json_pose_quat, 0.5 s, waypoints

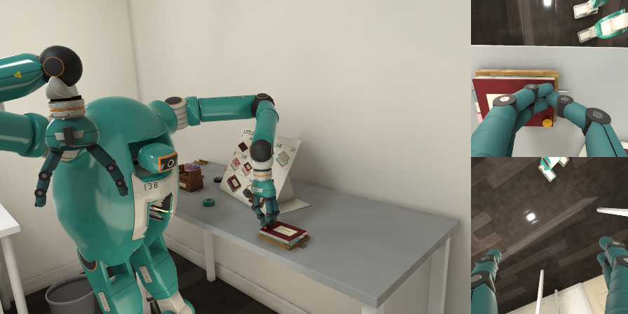R 310 -384 325, 1 0 -100, 68 73 1, 126, tips 0 -75 146, 12 74 147, -12 74 147. L 413 171 53, 0 0 -100, -94 33 0, 0, tips 0 5 142, 12 -3 144, -12 -8 145. Base. Camera 905 -796 539, -50 83 -24, 86 51 -6
{"right": {"position": [0.310, -0.384, 0.325], "rotation": [0.002, 0.368, 0.930, 0.003], "gripper": 0.126, "thumb": [0.000, -0.075, 0.146], "index": [0.012, 0.074, 0.147], "middle": [-0.012, 0.074, 0.147]}, "left": {"position": [0.413, 0.171, 0.053], "rotation": [0.000, 0.579, -0.815, -0.001], "gripper": 0.000, "thumb": [0.000, 0.005, 0.142], "index": [0.012, -0.003, 0.144], "middle": [-0.012, -0.008, 0.145]}, "base": [0.000, 0.000, 0.000]}

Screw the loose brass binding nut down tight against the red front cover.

{"right": {"position": [0.311, -0.384, 0.325]}, "left": {"position": [0.414, 0.174, 0.048], "rotation": [-0.001, 0.260, -0.966, 0.000], "thumb": [0.000, -0.011, 0.133], "index": [0.012, 0.008, 0.138], "middle": [-0.012, 0.008, 0.138]}}
